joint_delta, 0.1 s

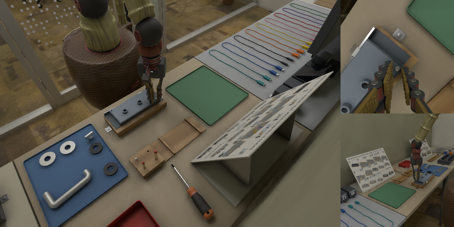R joints 14 -1 39 112 0 31 -134, 432 -102 889, 0 0 -100, 87 50 0, 15. Torso joints 192. Base. Camera 826 -517 1479, -39 50 -77, 80 60 -1

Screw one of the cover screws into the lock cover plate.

R497500501500500494228485 B500500500
